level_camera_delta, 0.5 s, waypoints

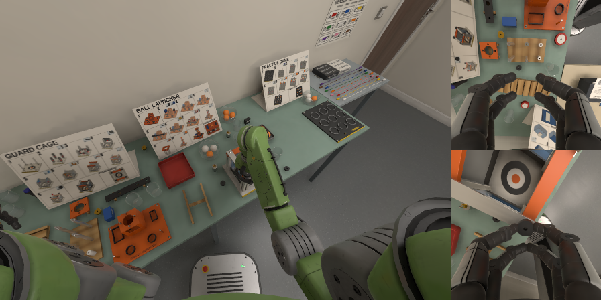R 86 666 339, 1 100 0, 87 -1 -50, 20, tips 18 -18 146, 18 18 147, -18 6 142, -18 -5 142. L -627 553 87, 0 100 0, 52 0 -86, 30, tips 18 23 146, 18 -23 147, -18 -23 147, -18 23 146. Base. Camera 838, 0 81 58, 100 0 0

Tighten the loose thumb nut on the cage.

R490500518500633500485t500515495i500478491m500492497r500508496 L499500500500500500501t500500500i500500500m500501500r500500500 B500500500
